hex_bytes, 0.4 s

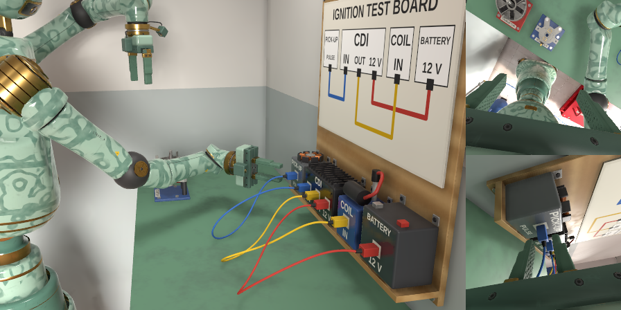R 116 354 1106, 83 3 -55, 1 -100 -3, 28. L -269 115 1271, 0 100 0, 51 0 -86, 110. Base. Camera 1291, 0 26 96, 100 1 0

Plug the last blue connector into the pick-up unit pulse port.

7679585DBA83803A7DBEF800800800800800800000800800800
